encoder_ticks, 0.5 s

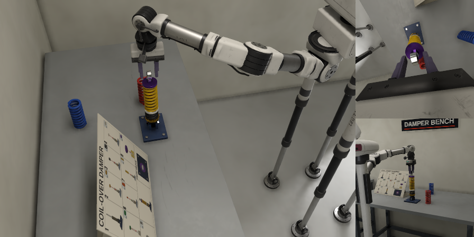R joints -18 115 95 59 65 98 -122, 848 -144 1076, 0 0 -100, 99 -17 0, 42. Torso joints 601. Base. Camera 1057 861 1937, -20 -65 -73, -95 30 0
1844,3360,3135,2717,2792,3167,663,42,601,0,0,2048

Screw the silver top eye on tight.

1844,3361,3136,2718,2791,3166,646,0,601,0,0,2048
